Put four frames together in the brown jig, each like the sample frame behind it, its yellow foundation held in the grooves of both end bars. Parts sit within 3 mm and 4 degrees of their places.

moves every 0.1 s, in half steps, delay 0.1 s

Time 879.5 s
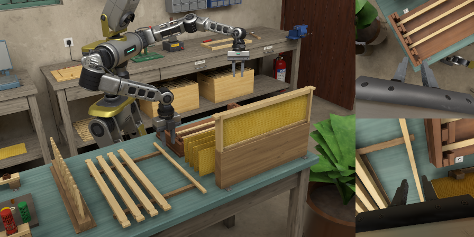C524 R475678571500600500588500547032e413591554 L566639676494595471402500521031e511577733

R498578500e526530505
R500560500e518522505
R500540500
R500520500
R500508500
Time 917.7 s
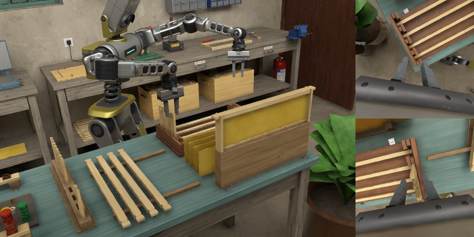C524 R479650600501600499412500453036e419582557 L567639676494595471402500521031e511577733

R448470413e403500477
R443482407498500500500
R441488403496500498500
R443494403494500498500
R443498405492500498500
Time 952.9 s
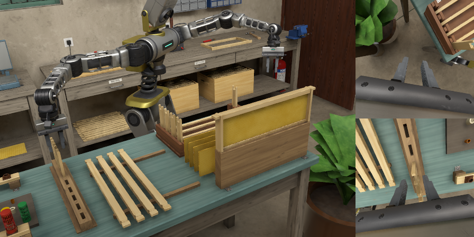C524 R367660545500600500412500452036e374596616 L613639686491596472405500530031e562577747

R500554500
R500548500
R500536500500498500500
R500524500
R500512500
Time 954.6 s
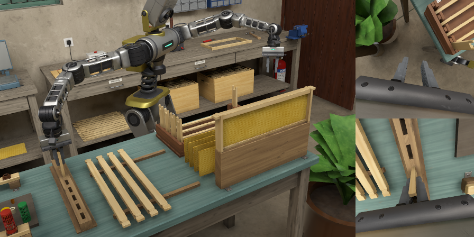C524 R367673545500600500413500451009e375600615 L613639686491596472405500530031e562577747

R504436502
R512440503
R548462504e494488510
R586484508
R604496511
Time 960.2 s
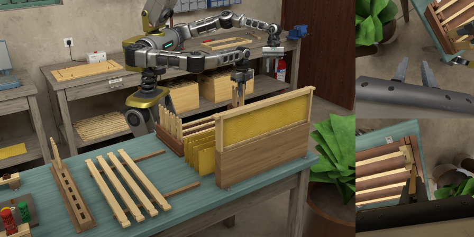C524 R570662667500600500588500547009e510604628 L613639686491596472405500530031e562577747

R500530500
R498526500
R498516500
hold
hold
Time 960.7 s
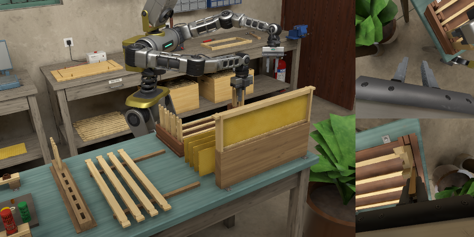C524 R570668667500600500588500547009e509606628 L613639686491596472405500530031e562577747

R500502500500500500527
hold
hold
hold
R502486498
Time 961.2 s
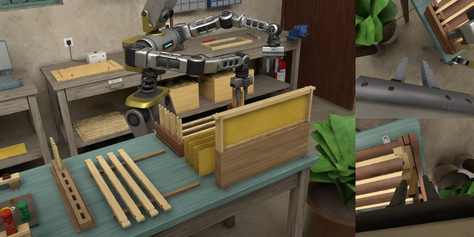C524 R570668667500600500588500547036e509606628 L613639686491596472405500530031e562577747

R502462498
R500440500
R498430502
R492428496
R481434485
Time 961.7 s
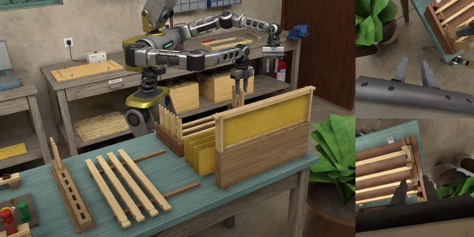C524 R569653667500600500588500547036e509599626 L613639686491596472405500530031e562577747

R457448470500506500500
R432464451500516500500
R415478438502526500500
R409488433502534502500
R409492433500540502500
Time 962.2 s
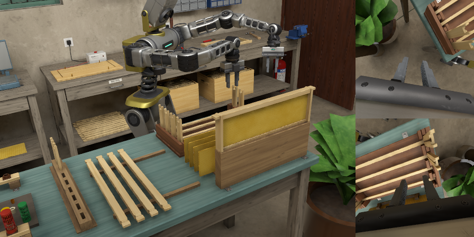C524 R551644654501600500595499531036e498595605 L613639686491596472405500530031e562577747

R409496433500544502500
R407498431500546502500
R407500431500546502500
R409500433500546502500
R409502433500546502500
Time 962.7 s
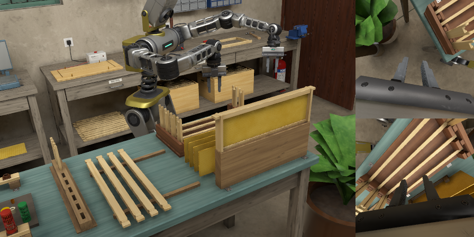C524 R527643636501600500599499490036e475595586 L613639686491596472405500530031e562577747

R407504433500548502500
R407504433500550500500
R407504435500550500500
R407504435500550502500
R407506437500550502500
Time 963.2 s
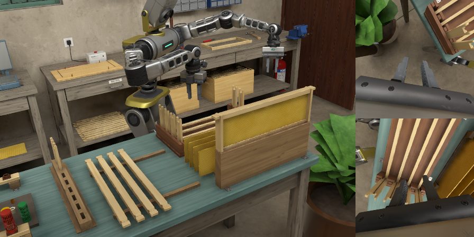C524 R502644618501600500584499446036e442596577 L613639686491596472405500530031e562577747

R407506437500550502500
R407506437500550500500
R407506439500550500500
R405506441500550502500
R405506441500550502500
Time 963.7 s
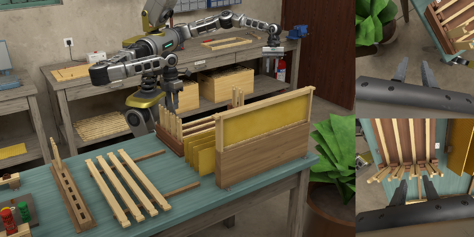C524 R477645601501600500551500414036e406595585 L613639686491596472405500530031e562577747

R403508441500552500500e390498571
R403508443500552500500
R403506445500550500500
R401506447500550502500
R400506449500550502500
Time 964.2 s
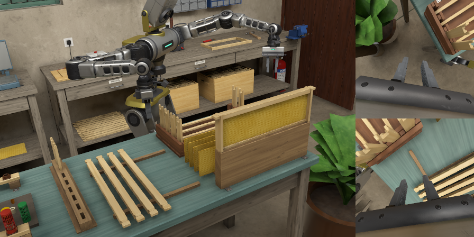C524 R450647586501600500505500400036e380593606 L613639686491596472405500530031e562577747

R400508449500550502500e450498572
R398508451500548500500e463500566
R398506453498548500500e471502559
R398504455498548502500e478502549
R398506457500546502500e484498539
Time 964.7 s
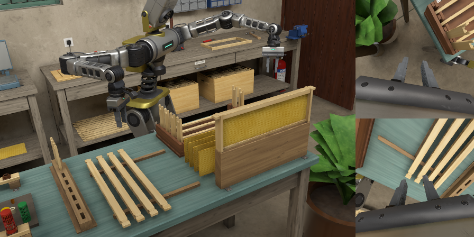C524 R422649573500600500460500408036e371593623 L613639686491595472405500530031e562577747

R396508461500546500500e486498537
R394506463500544500500e491504528
R394504465500542502500
R394506467500542502500
R393506471498542502500
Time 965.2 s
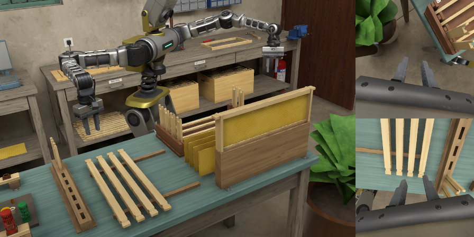C524 R394651563500600500426500432036e368593630 L613639686491596472405500530031e562577747

R391504475498540500500e498504508
R391504479500530500500e500508500
R393506483500518502500e502504492
R409504487500508502500e502506490
R434502495e502502496
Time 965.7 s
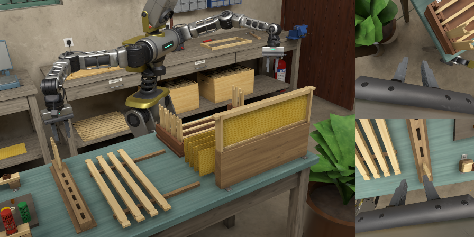C524 R365652558500600500412500452036e368594630 L613639686491596472405500530031e562577747

R462502498e500502494
R484502499e500504500
Re500498500 Le498494500
hold
hold
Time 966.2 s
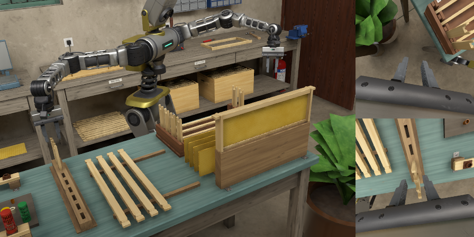C524 R360652558500600500412500452036e368594629 L613639686491596472405500530031e562576747

hold
R500520500
R500542500
R500554498
R500556500
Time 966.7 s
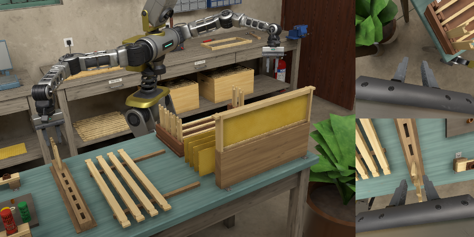C524 R360660557500600500412500452036e369597629 L613639686491596472405500530031e562576747

R500556500
R500552500e502528494
R502542500e502524496
R502530500e502516498
R500518500
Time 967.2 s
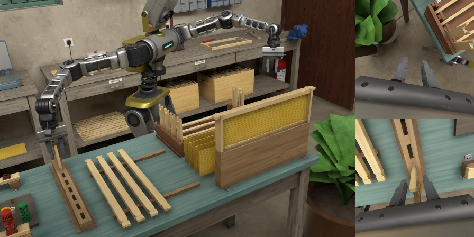C524 R360672557500600500412500452036e369603628 L613639686491596472405500530031e562576747

R498510500
hold
R500500500
R502500500500500500464
R500500500
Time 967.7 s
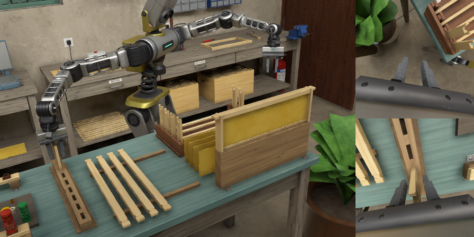C524 R360673557500600500412500452035e369604628 L613639686491596472405500530031e562576747

hold
hold
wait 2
R500474500
R500448500
R502436502
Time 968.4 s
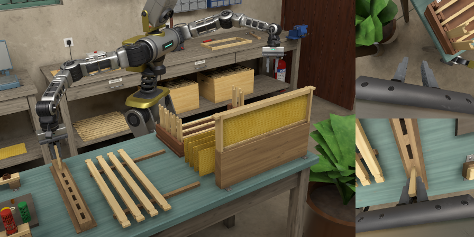C524 R360670557500600500412500452009e369601628 L613639686491596472405500530031e562576747

R514440503e496476508
R548462502e496486510
R584484504500498500500e500496508
R604496505500488500500 Le502498504
R608498505500478500500
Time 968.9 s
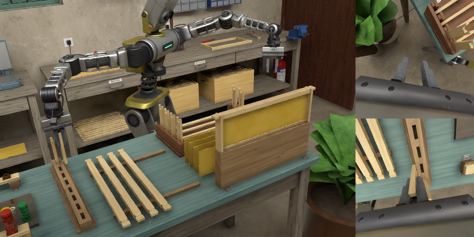C524 R373659558499600500413499450009e368597630 L613638686491596472405500530031e562576747

R608496505500468498500
R610492503500464498500
R608490503500460500500
R608488505500460500500e516498459
R608486507502458498500e518504457
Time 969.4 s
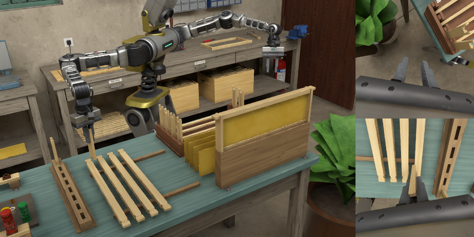C524 R402657560499600499433499425009e371595623 L613639686491596472405500530031e563577747

R608486507502458498500e522504451
R608486509500456500500e527500447
R608486511500456500500e531502445
R605486513500454498500
R605486515500454498500
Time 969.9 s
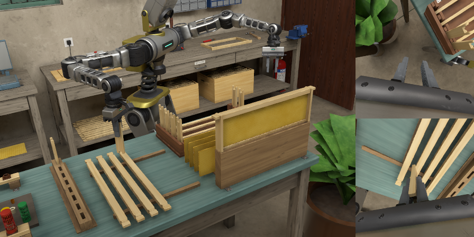C524 R432654562500600500468500405009e379596609 L613639686491596472405500530031e563577747

R605486519500454500500
R607486521500454500500
R605488523500452500500
R605490527500452500500
R603490531500452500500
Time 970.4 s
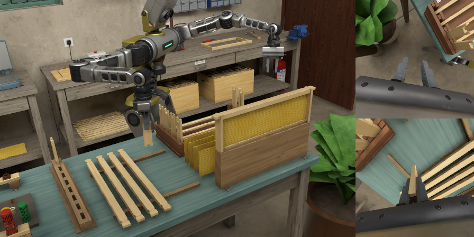C524 R460650568500600500513500401009e395595592 L613639686491596472405500530031e563577747

R602492533500452498500
R602494537500452498500
R600494541500452500500
R598496545500452500500
R596498547500452500500e595498473 Le500500500
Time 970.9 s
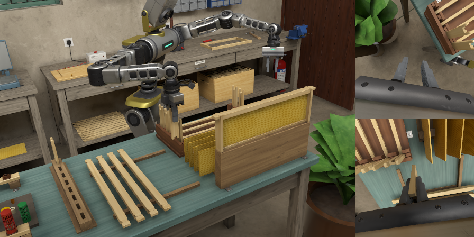C524 R488648578500600499555500417009e418596580 L613639686491596472405500530031e563577747

R596500551500452500500e597496481
R593500555500452498500e599498487
R591504559502452498500e598502495
R589504561500454500500e598500503
R587504564500454500500e600500509
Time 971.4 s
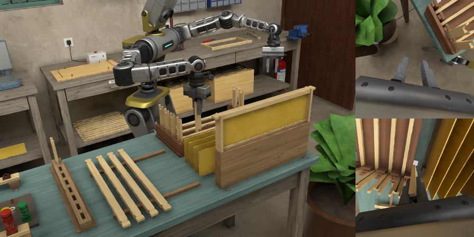C524 R513649593500600500586500449009e446596577 L613639686491596472405500530031e563577747

R585506568500454498500e597502517
R583508570500454498500e595502523
R581508570500456500500
R579506572500456500500
R578506576500456498500
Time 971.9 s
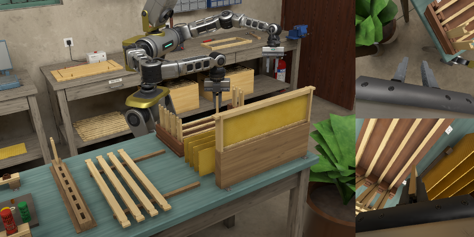C524 R536650612499600500599501490009e472596585 L613639686491596472405500530031e563577747

R576506576500458498500
R576506578500460500500
R574506578500460500500
R574506580500460498500
R574504580500464498500
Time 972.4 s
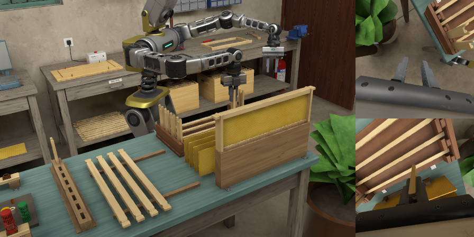C524 R557652633499600500596501529009e495597602 L613639686491596472405500530031e563577747

R572504580500468498500
R570506578500480498500
R567510571
R544520546500498500500
R521528521
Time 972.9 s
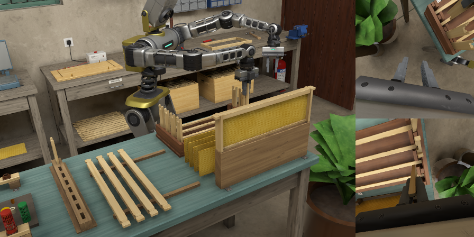C524 R575654653500600500588500547009e509598626 L613639686491596472405500530031e563577747

R508520504
R502506500
hold
hold
R498504500
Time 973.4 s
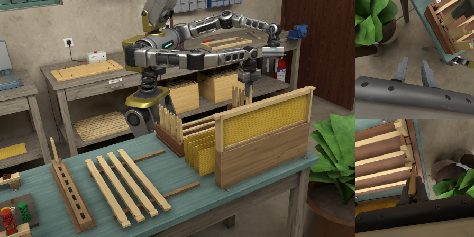C524 R577657655500600500588500547009e510600627 L613639686491596472405500530031e563577747

R498508500
R500520500
R500528500
R500532500
R500532500
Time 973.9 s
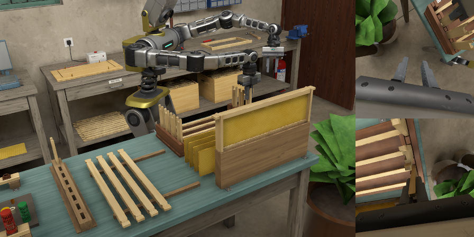C524 R576663655500600500588500547009e510603628 L613639686491596472405500530031e563577747

R500530500
R500526500
R500516500
hold
hold
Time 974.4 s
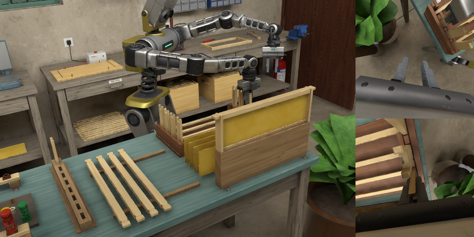C524 R576668655500600500588500547009e510605628 L613639686491596472405500530031e563577747

R500502500500500500527
hold
hold
hold
R500486500
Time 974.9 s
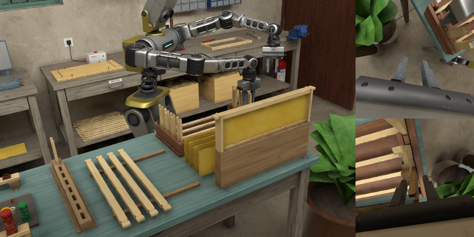C524 R576668655500600500588500547036e510605628 L613639686491596472405500530031e563577747

R500462500
R500440500
R500428500
R492428496500502500500
R479434489
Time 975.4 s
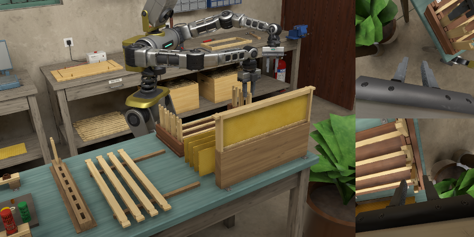C524 R576653654500600500588500547036e509597626 L613639686491596472405500530031e563577747

R455448476500512500500
R426466460498530500500
R404480449498542500500
R399486447498548500500
R399492447498552500500
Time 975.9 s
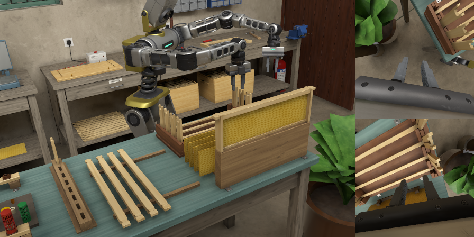C524 R556644644501600498598499520036e496593603 L613639686491596472405500530031e563577747

R398494449496554502500
R399496447496556502500
R399498447498556502500
R399498447498558502500
R397500447496560504500e408492453
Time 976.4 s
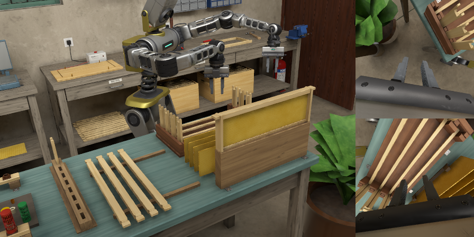C524 R529643629499600495595499470036e474593586 L613639686491596472405500530031e563577747

R396500449496560504500
R396502449498560504500
R396502449498562504500
R396504449498562506500
R398504451498562506500
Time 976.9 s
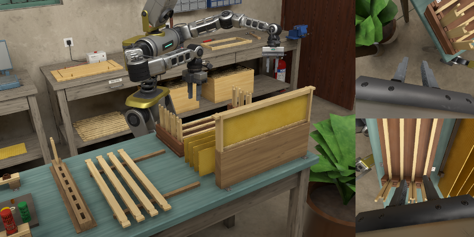C524 R501643616493600494564500423036e445593577 L613639686491596472405500530031e563577747

R396504451498562506500
R396504451498562506500
R396504453498560506500
R396506455498560506500
R396506455500560504500
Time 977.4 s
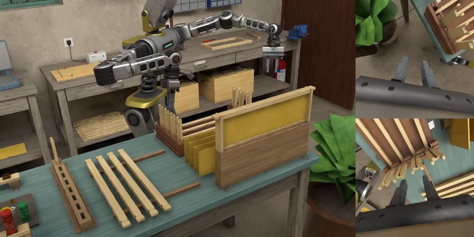C524 R473644603487599498512500401036e411595583 L613639686491596472405500530031e563577747

R396506455500560504500
R396506457500558506500e394512573
R396508459502558506500e406504579
R398508461502556504500e416482584 Le500498502
R396506461500554504500e430468585
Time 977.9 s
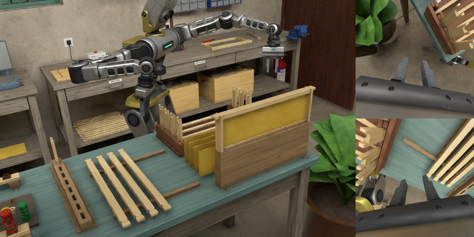C524 R445646591485599508458501409036e383595603 L613639686491596472405500530031e563577747

R396506463502554506500e442466579
R396506463502554504500e458464572
R396508463502550504500
R396508467502546502500
R395508469502542502500
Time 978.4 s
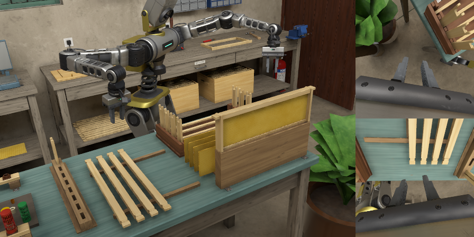C524 R416648581488598517420500439036e371588622 L613639686491596472405500530031e563577747

R393508471500530502500e484496543
R393506473500514502500e488502533
R391506473500504502500e491504528
R391506477e493502522
R391504481e495500516
